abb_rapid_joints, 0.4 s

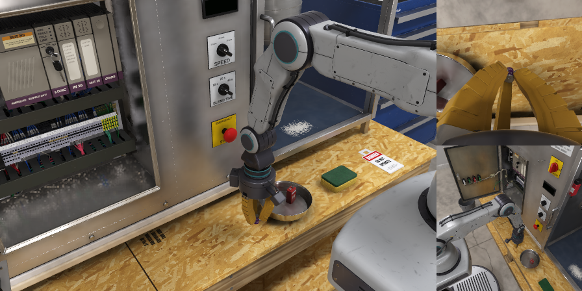R joints -5 82 82 16 -6, 504 42 663, 0 0 -100, -19 98 0, 11. Torso joints 542. Camera -104 539 1390, 71 -45 -54, -56 -83 -3
MoveAbsJ [-5.3,82.0,82.2,15.6,-5.9], vmax, fine, tool0;
g_MoveTo 10.5;
Set_torso [542.5];

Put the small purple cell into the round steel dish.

MoveAbsJ [3.3,78.7,80.3,20.8,-5.7], vmax, fine, tool0;
g_MoveTo 4.5;
